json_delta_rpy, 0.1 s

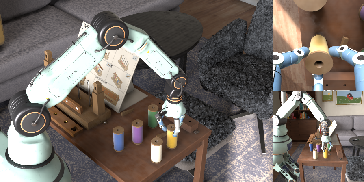R 487 -174 92, 0 0 -100, 48 88 0, 39, tips 0 -27 146, 25 15 146, -23 14 146. Base. Camera -518 -1058 1229, 55 60 -58, 74 -68 0

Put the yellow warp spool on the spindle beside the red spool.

{"arm": {"position": {"x": 0.0, "y": 0.0, "z": 15.6}, "grip": 0.17, "thumb": {"thumb_x": 0.0, "thumb_y": 2.4, "thumb_z": -0.9}, "index": {"index_x": -2.1, "index_y": -1.5, "index_z": -1.5}, "middle": {"middle_x": 2.2, "middle_y": -1.6, "middle_z": -1.8}}}
